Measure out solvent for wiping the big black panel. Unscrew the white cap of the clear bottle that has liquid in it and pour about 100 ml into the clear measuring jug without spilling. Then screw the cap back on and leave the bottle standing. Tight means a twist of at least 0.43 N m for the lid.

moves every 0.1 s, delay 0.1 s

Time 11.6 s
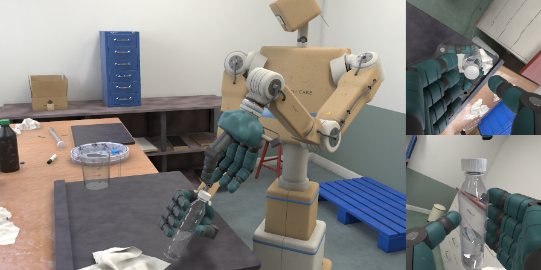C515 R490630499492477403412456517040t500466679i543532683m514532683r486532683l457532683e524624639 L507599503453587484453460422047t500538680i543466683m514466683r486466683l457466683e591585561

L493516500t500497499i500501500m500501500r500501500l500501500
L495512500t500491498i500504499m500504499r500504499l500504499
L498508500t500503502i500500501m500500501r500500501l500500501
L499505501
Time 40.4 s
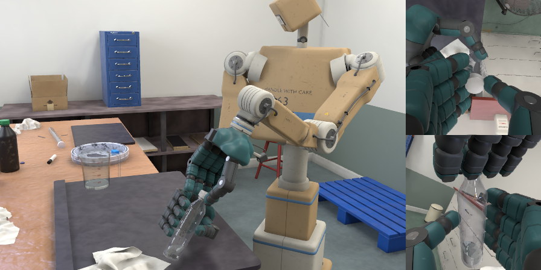C515 R490630499490476403413455520039t500465679i543530683m514530683r486530683l457530683e525624639 L501609502453587484538504408020t500529680i543483683m514483683r486483683l457483683e589586563

Lt500501500i500499500m500499500r500499500l500499500
Lt500501500i500499500m500499500r500499500l500499500
Lt500501500i500498500m500498500r500498500l500498500
Lt500502500i500498500m500498500r500498500l500498500
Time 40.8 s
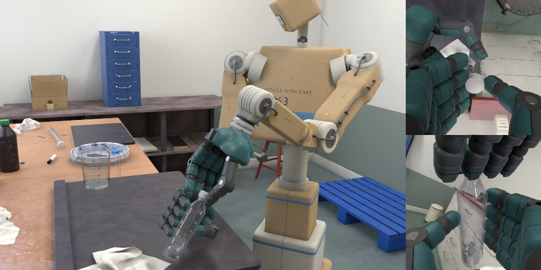C515 R490630499490476403413455520039t500465679i543530683m514530683r486530683l457530683e525624639 L501609502453587484538504408024t500531680i543481684m514481684r486481684l457481684e589586563

Lt500505500i500494500m500493500r500493500l500494500
Lt500506499i500491499m500489499r500489499l500491499
R502498501 Lt500504500r500488499
Lt500501500i500495500m500495500r500494500l500495500
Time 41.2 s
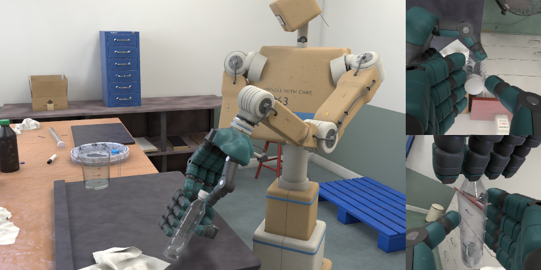C515 R489630499491476403413455519039t500465679i543530683m514530683r486530683l457530683e524624639 L501610502453587484538503407033t500535680i543475684m514475684r486475684l457475684e589586563

L502497502t500502500i500495500m500495500r500495500l500495500
L504494502t500507500i500491500m500491500r500491500l500491500
L506489503t500513500i500486500m500486500r500486500l500486500
L510482504t500516500i500484500m500484500r500484500l500484500
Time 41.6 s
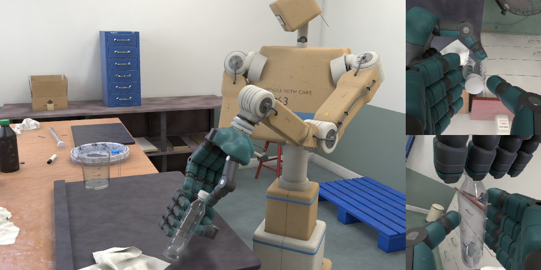C515 R490630499491477403412456519039t500465679i543530683m514530683r486530683l457530683e524624639 L502609502453587484538503407044t500537680i543467683m514467683r486467683l457467683e589586563

R500496502 L513477505t500512500
R493492506498502500500 L514476505t500507500
R483488511496505499500 L513478505
R472484517494507499500 L510482504
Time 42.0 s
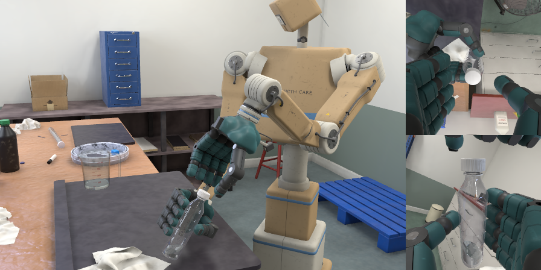C515 R488629500490476404413456520039t500465679i543530683m514530683r486530683l457530683e524625640 L506601503453587484538503407072t500550680i543452683m514452683r486452683l457452683e590586562

R465480522493509498500 L507487503
R458478528492510498500 L504493502
R455477532491512497500
R454478534491513497500 L502498501
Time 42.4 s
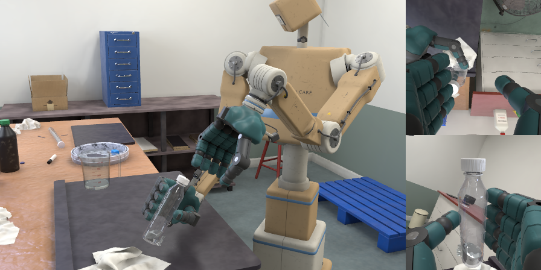C515 R473622509478467408415461534039t500465679i543530683m514530683r486530683l457530683e520626645 L509596504453587484538503407074t500551680i543452683m514452683r486452683l457452683e591586560

R455479535492514496500
R455482537493514496500
R455483539493514495500
R455487541493514494500
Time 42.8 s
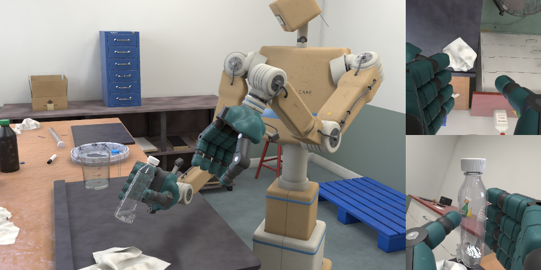C515 R453614524461459418420470553039t500465679i543530683m514530683r486530683l457530683e515626653 L509596504453587484538503407074t500551680i543452683m514452683r486452683l457452683e591585560

R455489541494515494500
R456493542496515493500
R457496543497514492500
R458502545498514490500
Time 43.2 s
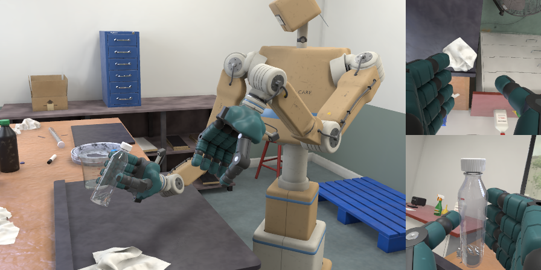C515 R433610541442458430430481569039t500465679i543530683m514530683r486530683l457530683e509626661 L509596504453587484538503407074t500551680i543452683m514452683r486452683l457452683e591585560

R459506545499514488500
R461513545501513487500
R464520544502511485500
R469530541504510484500
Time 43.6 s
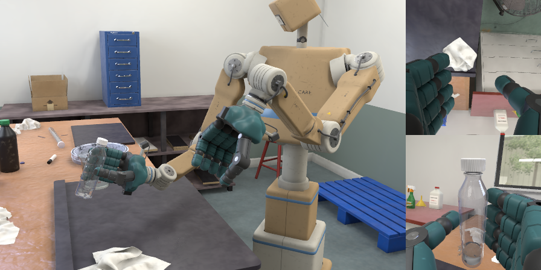C515 R414614560425469442441492580039t500465679i543530683m514530683r486530683l457530683e504625672 L509596504453587484538503407074t500551680i543452683m514452683r486452683l457452683e591585560

R475536537505508484500
R484539529505505486500
R492538520504503489500
R498533511503501493500
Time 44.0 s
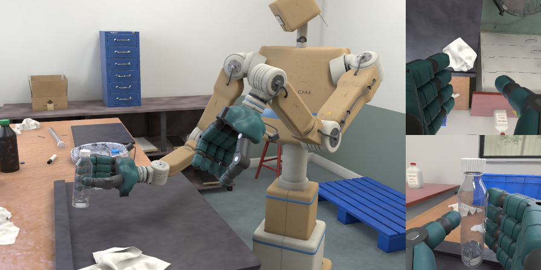C515 R403629575415491448448500585039t500465679i543530683m514530683r486530683l457530683e500623681 L509596504453587484538503407074t500551680i543452683m514452683r486452683l457452683e591585560

R502526506502500495500
R503516503
R503508501501500499500 L502498501
hold
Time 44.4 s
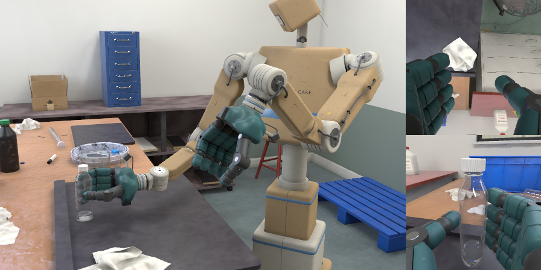C515 R402642578414499449449501586039t500465679i543530683m514530683r486530683l457530683e502623682 L509596504453587484538503407074t500551680i543452683m514452683r486452683l457452683e591585560

R502500500
hold
hold
hold
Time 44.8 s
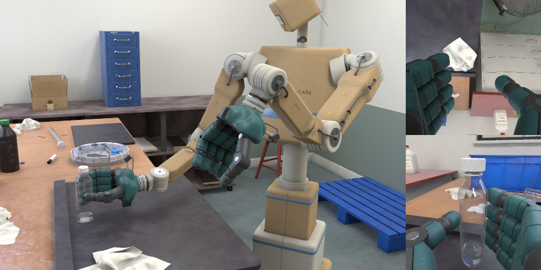C515 R402642578414499449449500586039t500466679i543530683m514530683r486530683l457530683e502624681 L509596504453587484538503407074t500551680i543452683m514452683r486452683l457452683e591585560

R502500501
Rt500526492i500488496m500488496r500488496l500488496
R502501501
Rt500518495i500491498m500491498r500491498l500491498
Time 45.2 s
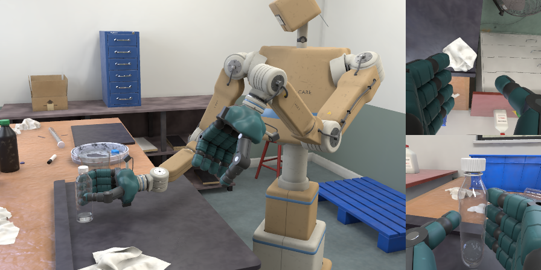C515 R402642578414500449449500586039t500466679i543530683m514530683r486530683l457530683e502624681 L509596504453587484538503407074t500551680i543452683m514452683r486452683l457452683e591585560

Rt500505499i500498500m500498500r500498500l500498500
Rt500499500i500501500m500501500r500501500l500501500
Rt500499500i500501500m500501500r500501500l500501500
Rt500499500i500501500m500501500r500501500l500501500
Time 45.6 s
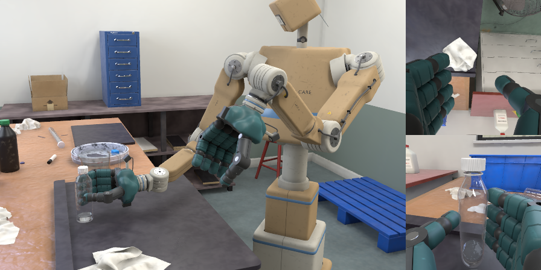C515 R402642578414500448448500586042t500464679i543532684m514532684r486532684l457532684e502624681 L509596504453587484538503407074t500551680i543452683m514452683r486452683l457452683e591585560

Rt500499500i500502500m500502500r500502500l500502500
Rt500495500i500507500m500507500r500507500l500507500
Rt500487500i500514499m500514499r500514499l500514499
Rt500485500i500511499m500511499r500511499l500511499
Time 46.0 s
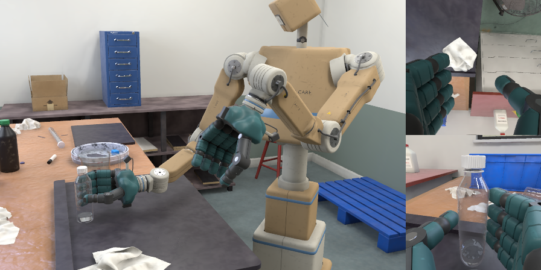C515 R402643578414500448448501586048t500461679i543535684m514535684r486535684l457535684e502624681 L509596504453587484538503407074t500551680i543452683m514452683r486452683l457452683e591585560

Rt500491501i500506500m500506500r500506500l500506500
Rt500497500
hold
R503497502t500497500i500504500m500504500r500504500l500504500
